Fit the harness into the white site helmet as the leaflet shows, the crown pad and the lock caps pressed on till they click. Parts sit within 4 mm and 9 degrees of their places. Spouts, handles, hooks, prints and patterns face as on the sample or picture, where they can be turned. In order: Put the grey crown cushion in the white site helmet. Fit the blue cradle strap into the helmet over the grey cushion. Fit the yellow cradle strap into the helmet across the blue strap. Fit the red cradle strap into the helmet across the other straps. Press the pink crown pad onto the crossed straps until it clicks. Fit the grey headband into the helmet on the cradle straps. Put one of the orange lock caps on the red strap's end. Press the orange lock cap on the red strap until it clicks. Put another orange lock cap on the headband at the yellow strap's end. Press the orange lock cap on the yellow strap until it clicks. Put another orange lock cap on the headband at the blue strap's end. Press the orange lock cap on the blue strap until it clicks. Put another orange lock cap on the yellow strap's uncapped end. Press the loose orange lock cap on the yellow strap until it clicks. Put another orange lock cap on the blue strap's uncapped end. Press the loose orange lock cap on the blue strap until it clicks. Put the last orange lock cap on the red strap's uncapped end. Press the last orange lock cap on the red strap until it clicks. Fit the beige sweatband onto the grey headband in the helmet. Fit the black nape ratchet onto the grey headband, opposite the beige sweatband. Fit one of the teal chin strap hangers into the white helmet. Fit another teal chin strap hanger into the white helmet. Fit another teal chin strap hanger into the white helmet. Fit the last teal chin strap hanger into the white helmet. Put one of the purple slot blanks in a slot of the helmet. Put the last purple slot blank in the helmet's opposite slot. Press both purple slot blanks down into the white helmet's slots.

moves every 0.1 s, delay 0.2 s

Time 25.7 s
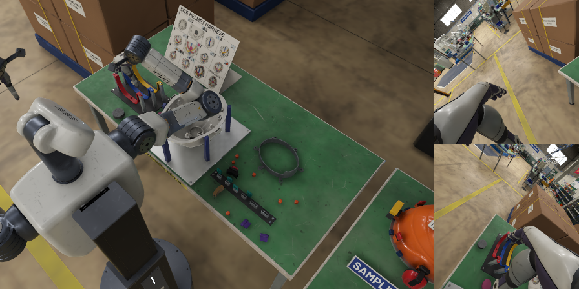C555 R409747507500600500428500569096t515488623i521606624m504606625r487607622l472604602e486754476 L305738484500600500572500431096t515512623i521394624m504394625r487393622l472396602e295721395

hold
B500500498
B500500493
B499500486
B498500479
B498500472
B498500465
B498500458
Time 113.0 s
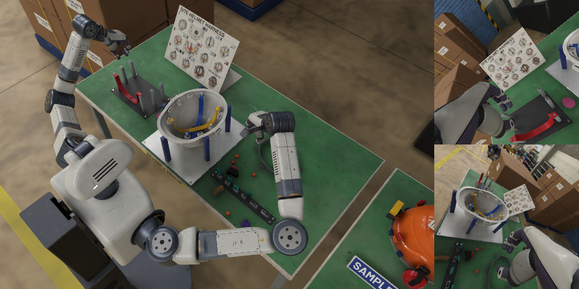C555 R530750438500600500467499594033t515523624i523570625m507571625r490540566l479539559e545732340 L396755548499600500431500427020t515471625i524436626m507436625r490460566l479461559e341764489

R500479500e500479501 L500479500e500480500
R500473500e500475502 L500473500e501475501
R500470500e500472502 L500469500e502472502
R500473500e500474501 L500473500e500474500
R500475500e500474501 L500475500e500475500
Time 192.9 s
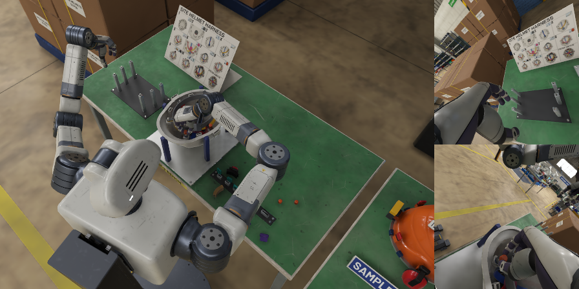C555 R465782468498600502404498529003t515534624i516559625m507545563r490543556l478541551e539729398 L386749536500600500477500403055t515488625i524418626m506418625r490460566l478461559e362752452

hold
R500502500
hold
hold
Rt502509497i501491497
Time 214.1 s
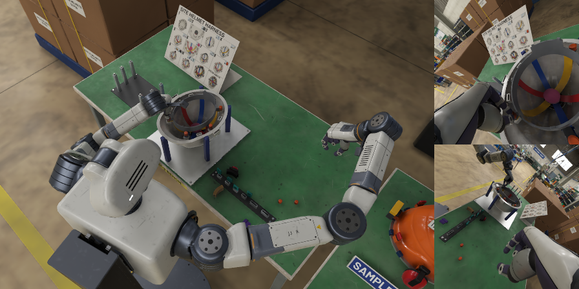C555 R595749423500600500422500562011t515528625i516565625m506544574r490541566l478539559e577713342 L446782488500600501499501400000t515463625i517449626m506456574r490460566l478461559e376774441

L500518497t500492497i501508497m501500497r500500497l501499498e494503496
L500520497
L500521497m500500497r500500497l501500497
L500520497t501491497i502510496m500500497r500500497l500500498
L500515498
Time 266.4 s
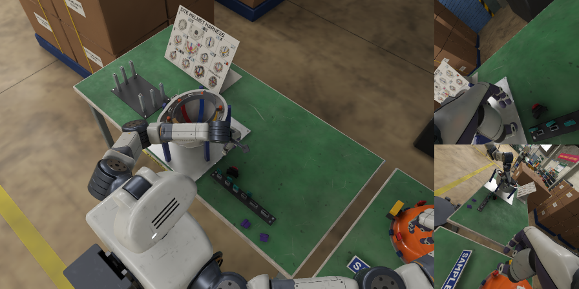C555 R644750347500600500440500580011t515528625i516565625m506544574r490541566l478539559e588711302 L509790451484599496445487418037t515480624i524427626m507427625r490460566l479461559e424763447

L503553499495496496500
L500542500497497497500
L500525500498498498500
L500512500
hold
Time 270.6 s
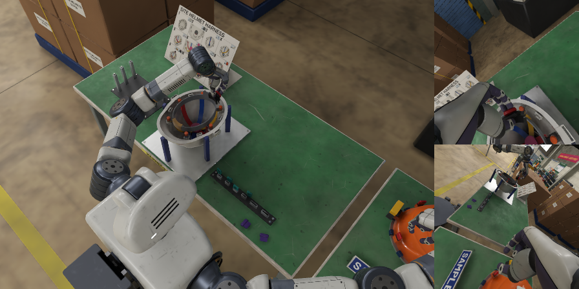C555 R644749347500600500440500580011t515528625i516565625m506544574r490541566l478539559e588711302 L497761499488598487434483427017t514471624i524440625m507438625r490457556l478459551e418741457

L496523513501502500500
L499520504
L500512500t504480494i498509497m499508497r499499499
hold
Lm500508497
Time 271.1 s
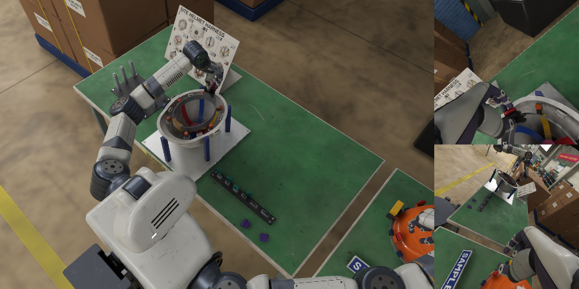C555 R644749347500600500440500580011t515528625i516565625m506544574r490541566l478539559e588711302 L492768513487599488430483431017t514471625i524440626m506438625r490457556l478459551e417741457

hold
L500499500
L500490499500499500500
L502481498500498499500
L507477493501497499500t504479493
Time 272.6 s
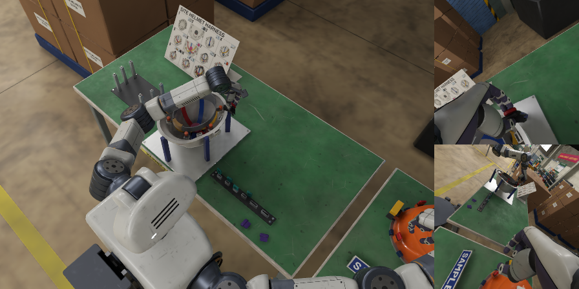C555 R644749347500600500440500580011t515528625i516565625m506544574r490541566l478539559e588711302 L514772490494599492446490416017t515471625i524440626m506438625r489457556l478459551e427749454

L527541469503490498500
L524545472502490499500
L521548476503490499500
L516550481503491499500
L511550486503492499500
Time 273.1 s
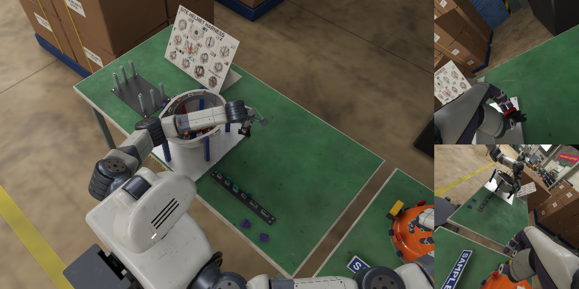C555 R644749347500600500440500580011t515528625i516565625m506544574r490541566l478539559e588711302 L527789476498600495459495409017t515471625i524439626m506438625r489457556l478459551e437760447

L506541492502493499500
L502530497e503509492
L500516500501498499500e500503497
hold
Lt502480493
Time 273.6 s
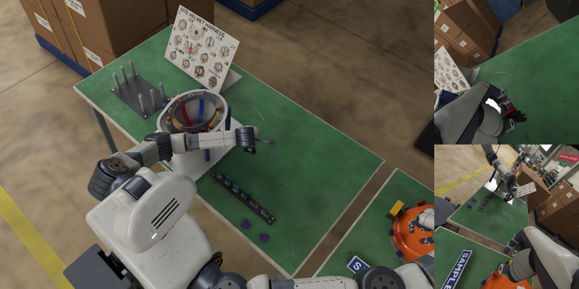C555 R644749347500600500440500580011t515528625i516565625m506544574r490541566l478539559e588711302 L533812469500600499473499404017t515471625i524440626m506438625r489457556l478459551e443769440

hold
hold
L500501500
L500503500
L500506500
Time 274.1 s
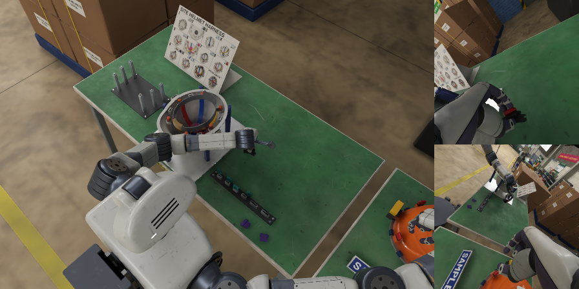C555 R644749347500600500440500580011t515528625i516565625m506544574r490541566l478539559e588711302 L533814469500600500473500404017t515471625i524440626m506438625r489457556l478459551e443769439

L500506500
L500506500
L500506500
L500507500
L501506500
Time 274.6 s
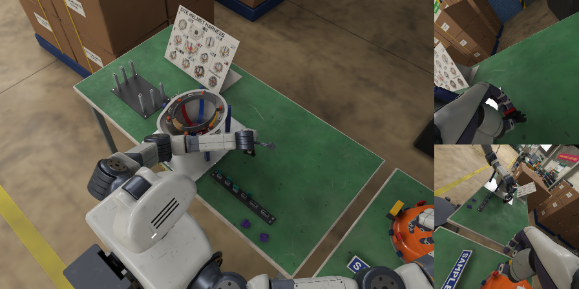C555 R644749347500600500440500580011t515528625i516565625m506544574r490541566l478539559e588711302 L533816469500600500473500404017t515471624i524440626m506438625r489457556l478459551e442769439

L501506500
L500506499
L500507499
L500507500
L500506500500499501500
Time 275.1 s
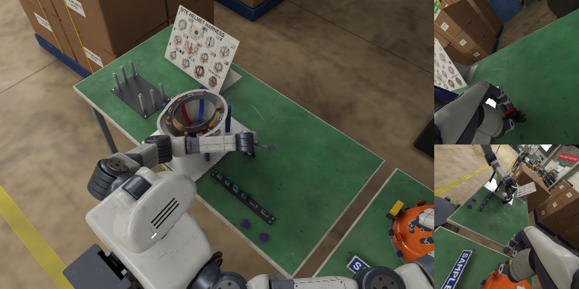C555 R644750347500600500440500580011t515528625i516565625m506544574r490541566l478539559e588711302 L533819469500600500473500404017t515471624i524440626m506438625r489457556l478459551e443770438

L499506500
L500506500
L500507501
L500506500
L500506500
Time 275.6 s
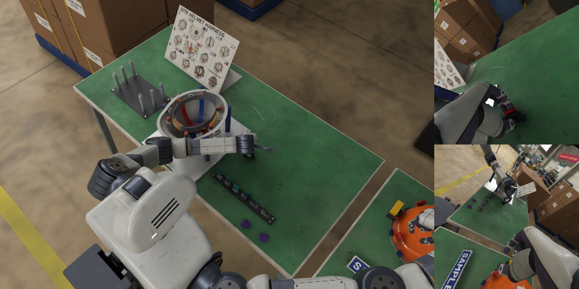C555 R644750347500600500440500580011t515528625i516565625m506544574r490541566l478539559e588711302 L533822469500600500474500403017t515471624i524440626m506438625r489457556l478459551e443771437

L500500500t504478492m500509496
Li498510497m500510496
hold
L500500500
hold
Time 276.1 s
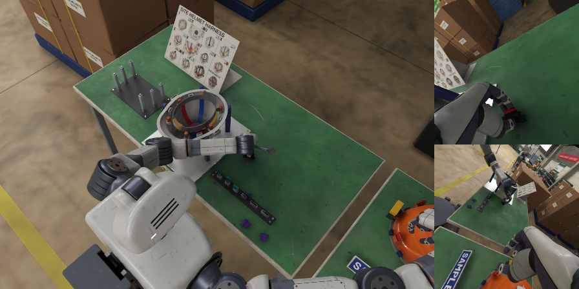C555 R644749347500600500440500580011t515528625i516565625m506544574r490541566l478539559e588711302 L533823469500600500474500403017t514471624i524440626m507437625r489457556l478459551e444772437

hold
Lt503485496i499507498m499507498
Lt501496499i500502499m500502499
Lt500502500i500498500m500499500
Lt500504500i500496500m500496500
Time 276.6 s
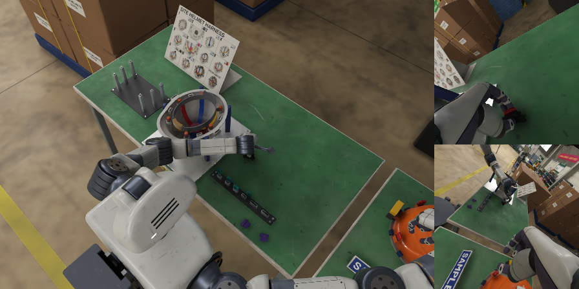C555 R644749347500600500440500580011t515528625i516565625m506544574r490541566l478539559e588711302 L533823469500600500474500403017t515471624i524440626m507437625r489457556l478459551e443772437

Lt500506500i500491500m500493500r500501501l500500501
Lt500520500i500480500m500482500r500502504
Lt501522500r500501503l501502505
Lt501519499r500501506l501501503
Lt500503500l501503504
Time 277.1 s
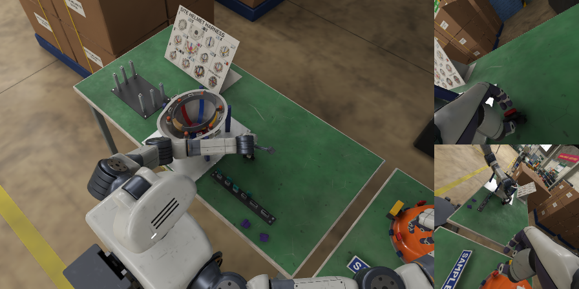C555 R644749347500600500440500580011t515528625i516565625m506544574r490541566l478539559e588711302 L533823469500600500474500403035t514479624i524429626m507429626r490458557l477459552e443772437

Lt500496500m499499500l501502503
Lt500494501r500500502l501501503
Lt500496500r500500502
Lr500500502
Ll500499501
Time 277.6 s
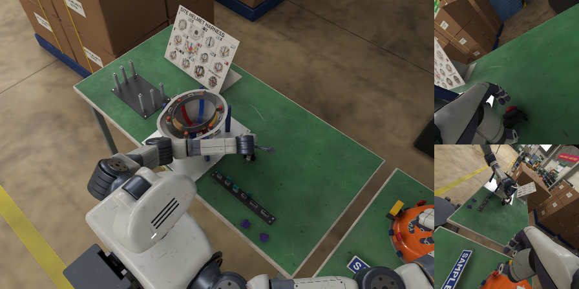C555 R644749347500600500440500580011t515528625i516565625m506544574r490541566l478539559e588711302 L533823469500600500474500403058t515491624i524418626m506418626r490459563l479462558e443772437

Lr500501501
hold
L500498500
L500492500
L500486500
L500484500
L499487500
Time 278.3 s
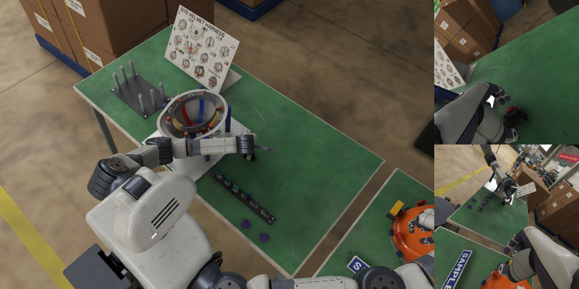C555 R644749347500600500440500580011t515528625i516565625m506544574r490541566l478539559e588711302 L533822469500600500474500403056t515488624i524418626m506418626r490460566l478461559e443771437

L500492500
hold
hold
L500500500
hold
L499491500500501500500
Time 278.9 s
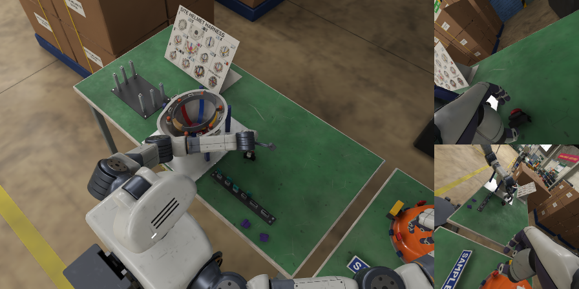C555 R644749347500600500440500580011t515528625i516565625m506544574r490541566l478539559e588711302 L533817469500600500474500403056t515488624i524418626m506418626r490460566l478461559e443770438

L499479499
L498462497500502499500
L496450494500503500500e497485513
L494442493500504500500e497481515
L494440492500504500500e500480515
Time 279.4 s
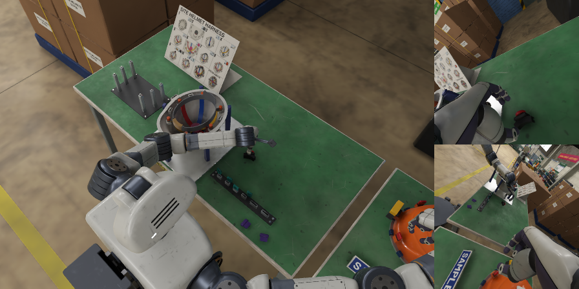C555 R644750347500600500440500580011t515528625i516565625m506544574r490541566l478539559e588711302 L533810469500600500473500404056t515488624i524418626m506418626r490460566l478461559e443768440

L493442491499504500500e502481513
L493441491499504500500e504480512
L493440490500504500500e506478511
L493441490500504500500
L493443490500503501500
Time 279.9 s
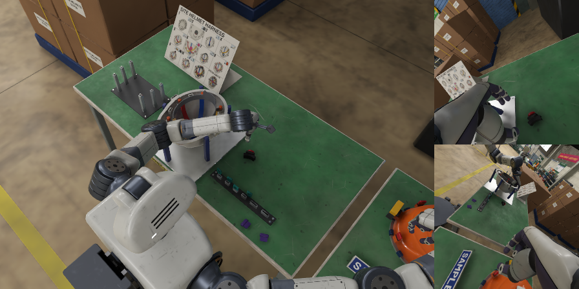C555 R644750347500600500440500580011t515528625i516565625m506544574r490541566l478539559e588711302 L530782465501600500466500406056t515488624i524418626m506418626r490460566l478461559e442760446

L493445491500503501500
L495453492500503500500e509474509
L496464494e504473510
L497480497499501500500e499478509
L498491499e499489504
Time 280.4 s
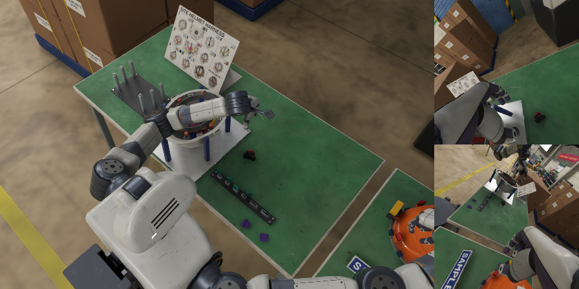C555 R644750347500600500440500580011t515528625i516565625m506544574r490541566l478539559e588711302 L527755460501600500461500408056t515488624i524418626m506418626r490460566l478461559e446748451

hold
hold
L501501500
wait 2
B500500507
B500500522
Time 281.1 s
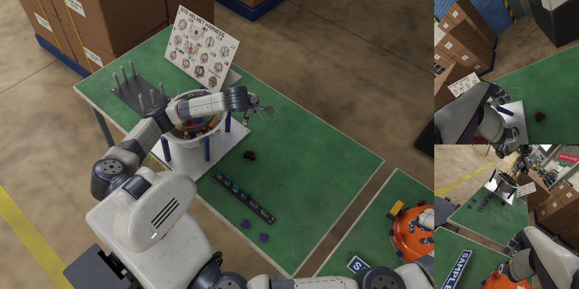C555 R644750347500600500440500580011t515528625i516565625m506544574r490541566l478539559e588711302 L526749459501600499460500408056t515488624i524418626m506418626r490460566l478461559e446743453

B500500540
B500500555
B500501562
B500501561
B500500552
